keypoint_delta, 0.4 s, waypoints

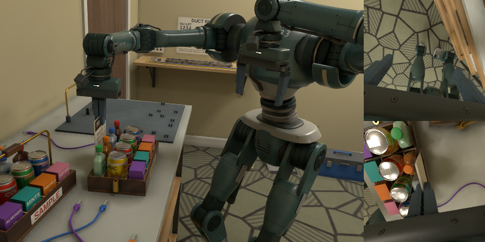R -210 332 856, 0 100 0, -100 0 6, 2. L 207 211 789, 0 100 0, -66 0 75, 110. Base. Camera 1304, 2 35 94, 100 -6 0

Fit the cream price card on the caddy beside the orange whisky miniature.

R493499501516499498494501500 L500500500 B500500500
